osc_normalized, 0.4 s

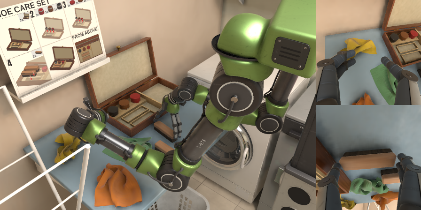R 490 -12 925, 3 23 -97, -99 14 1, 126, tips 0 -75 146, 12 74 146, -12 74 147. L 640 278 1053, 69 -28 -67, -35 -94 3, 59, tips 0 39 146, 12 -38 146, -12 -37 146. Base. Camera -179 808 1815, 53 -61 -59, -75 -66 -1

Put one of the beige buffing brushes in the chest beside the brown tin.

[-0.005, -0.002, -0.033, 0.000, 0.000, 0.000, -1.00, 0.000, 0.000, 0.000, 0.000, 0.000, 0.000, 0.000, 0.000, 0.000, 0.000, 0.000, 0.000, 0.000, 0.000, 0.000, 0.06, 0.000, 0.000, 0.000, 0.000, 0.000, 0.000, 0.000, 0.000, 0.000, 0.000, 0.000, 0.000]
